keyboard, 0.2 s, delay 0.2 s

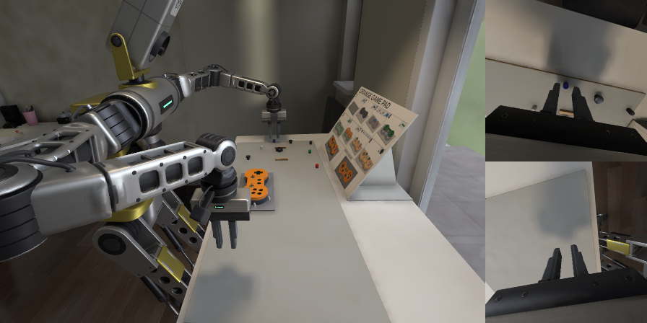R -60 388 423, 0 100 0, -100 0 9, 20. L 123 427 1162, 0 100 0, 100 0 -9, 24. Base. Camera 470, -3 43 90, 100 7 0

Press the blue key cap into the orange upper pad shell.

L> f2
